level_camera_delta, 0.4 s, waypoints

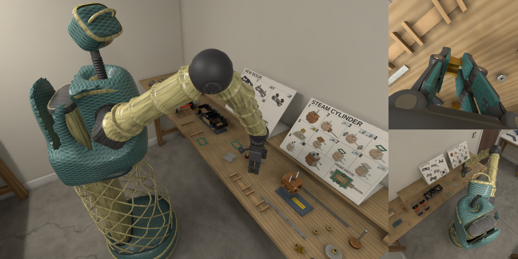R 277 810 738, 4 100 0, 40 -1 92, 20. Base. Camera 883, -2 60 80, 100 4 0

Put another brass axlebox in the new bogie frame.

R480420550506512473480 B500500500
